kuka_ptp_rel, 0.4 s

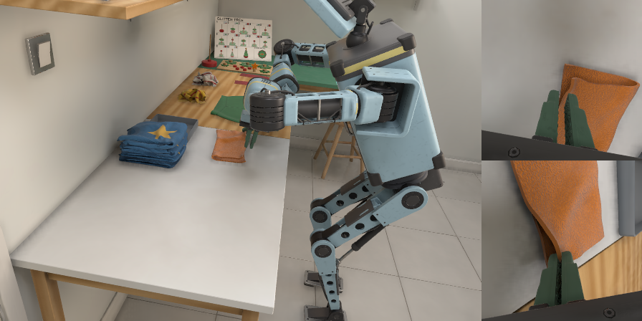R joints 115 33 -121 129 17 -78 20, 479 -115 29, 71 8 -69, 69 8 72, 3. L joints 117 29 -100 117 74 -83 8, 441 89 68, 15 2 -99, 98 13 16, 9. Torso joints 372. Base. Camera 334 1334 691, 9 -87 -49, -98 -15 9

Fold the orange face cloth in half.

R: PTP_REL {A1 -0.49, A2 -0.04, A3 -0.18, A4 -0.40, A5 -0.56, A6 0.19, A7 0.10}
R: GRIP(0.0)
L: PTP_REL {A1 -2.59, A2 -2.81, A3 1.67, A4 -13.62, A5 7.35, A6 1.48, A7 -11.66}
L: GRIP(0.3)
